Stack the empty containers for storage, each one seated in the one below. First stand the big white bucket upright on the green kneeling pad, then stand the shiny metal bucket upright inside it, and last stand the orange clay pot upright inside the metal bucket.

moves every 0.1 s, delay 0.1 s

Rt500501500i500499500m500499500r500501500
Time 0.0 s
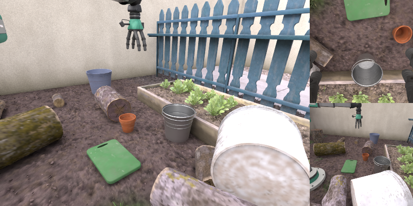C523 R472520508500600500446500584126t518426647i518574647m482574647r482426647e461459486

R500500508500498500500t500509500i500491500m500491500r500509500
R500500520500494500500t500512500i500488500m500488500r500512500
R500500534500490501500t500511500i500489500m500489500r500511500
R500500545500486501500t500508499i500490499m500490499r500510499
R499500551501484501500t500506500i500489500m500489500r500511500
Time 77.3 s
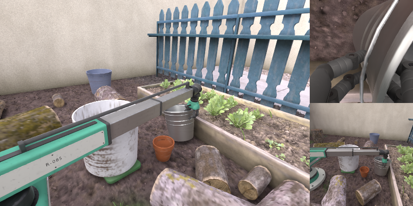C523 R572650544495600507439491578000t519503643i518518644m482515644r482500643e558588521

R500469499e501479500
R501469499t499518487i500470486m500470485e502479500
R500468500e502479500
R499468501m500469483r500529477e502479500
R499468501e503479498
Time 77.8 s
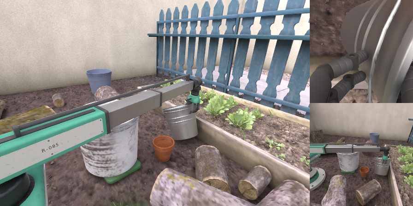C523 R572638544496600506438493579000t518503643i518518645m482516645r482499644e558576522

R500467500502500502500e504479497
R500467500e504479496
R500467500502500502500e503479497
R500467500502500502500e502479497
R500467499e502479497
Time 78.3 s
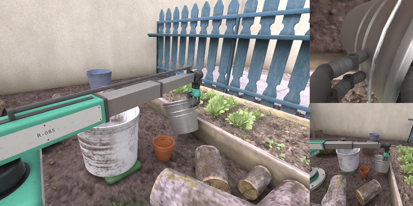C523 R572625544495600506439492578000t518503643i518517645m482516645r482499644e558563522

R500467499e501479497
R500468499e501479497
R500468500e501479498
R500467500503500502500e501479498
R500467499e501479497
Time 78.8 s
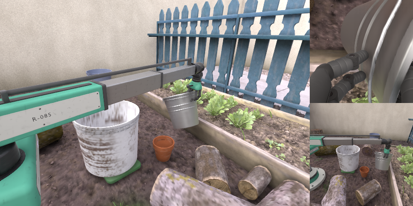C523 R572613544495600507439491578000t518503643i518517645m482516645r482499644e558551521

R500467499e501479498
R500469500e500479500
R500468500e500479500
R500468499e501479499
R500468499e501479499
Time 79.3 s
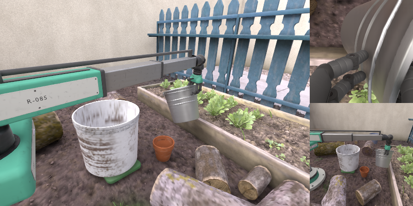C523 R572600544495600507439491578000t518503643i518517645m482515645r482499644e558538521

R500467499e501479499
R500468499e501479500
R500467499t500518488m500469482e501479500
R500468500e501479500
R501468500e501479500
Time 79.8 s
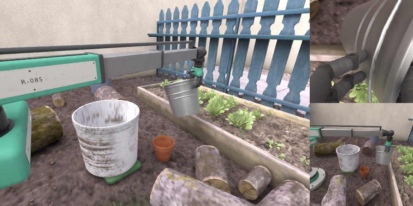C523 R572587544495600507439491578000t518503643i518517645m482515645r482499644e558526521

R500468499e501479500
R500468499e500479499
R500468499e501479500
R500468500e501479500
R500468499e501479500
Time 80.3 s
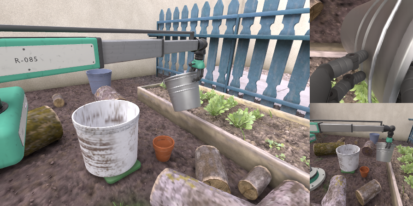C523 R572575544495600507439491578000t519503643i518517645m482515645r482499644e558513521

R500469499e500479500
R500472499e500479500
R500476500e500480501
R500482499e500486501
R500489499e500493500
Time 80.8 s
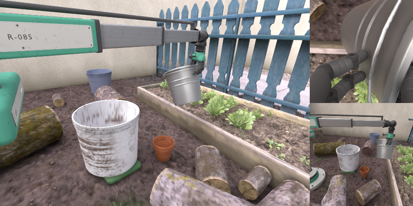C523 R572563544495600506438492578000t519503643i518517645m482515645r482499644e558502521

R500494499
hold
hold
hold
R500495500t499517488i501472486m501468481r501530476
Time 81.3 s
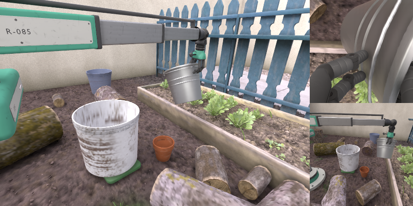C523 R572562544495600507439492578000t519503643i518517645m482515645r482499644e558501521

R500489500e500493500
R500481499e500486500
R500478499e501482499
R500480499e501484499
R500487500
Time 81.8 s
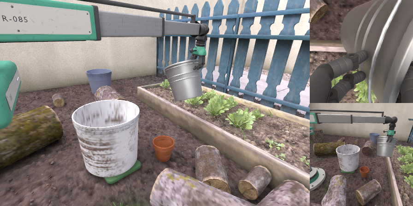C523 R572554544495600506438492578000t518503643i518517645m482515645r482499644e558493521

hold
hold
hold
hold
R489498494503500503500
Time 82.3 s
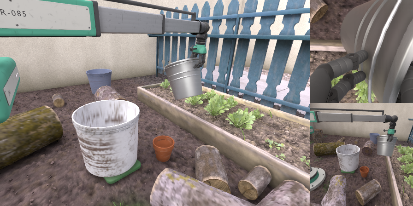C523 R572553544495600507439492578000t518503643i518517645m482515645r482499644e558492521

R476497488505499504500
R463496482507498505500t500517489r501530477
R457496479508498506500i501472486r501531476
R454496478508498507500
R454495477508498507500
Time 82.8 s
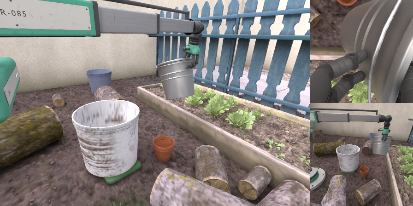C523 R553553534488598514437481576000t518502643i518517645m482515645r482499644e543492507

R454494477508498507500
R454494477508498507500
R454494477508498507500
R455493476508499506500
R455492476508499506500
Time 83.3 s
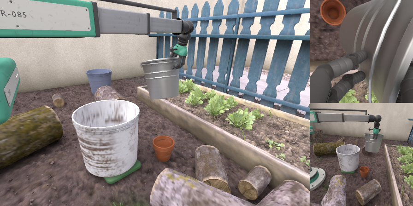C523 R528551521479595524437469571000t518502643i518517645m482515645r482498644e524492487

R455492475507498506500
R455492475507498506500i501472486m501469480r501530477
R456492474507498506500
R456492474506498506500i501473486m501469480r501531476
R457493473506498505500
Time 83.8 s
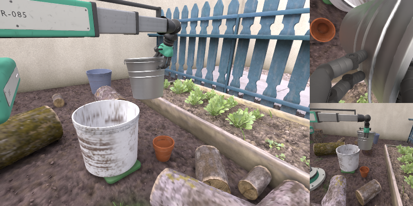C523 R503548506472591530437459566000t519502643i518517645m482515645r482498644e504492469

R457493473506498505500t499517489i501473486m501469480r501530477
R457494472505499505500i501473486m501469480r501532475
R457495472504499505500i501473486m501469480r501530477
R458494471504498504500
R459495470503498503500
